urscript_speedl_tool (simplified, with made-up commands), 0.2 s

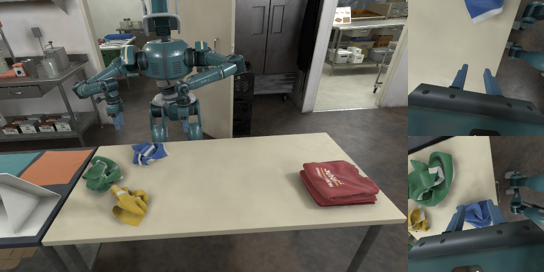R -461 558 1024, 0 100 -6, -1 6 100, 50. L -118 581 1010, 1 100 -5, 5 5 100, 37. Base. Camera 1524, -3 53 85, 100 5 0

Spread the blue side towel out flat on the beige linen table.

right: speedl(in_tool([-0.078, -0.031, 0.084, -0.09, 0.04, 0.12]), a=5)
right: rq_move(140)
left: speedl(in_tool([0.189, -0.052, 0.108, -0.09, 0.01, 0.11]), a=5)
left: rq_move(175)
set_base([0.000, 0.000, 0.00])
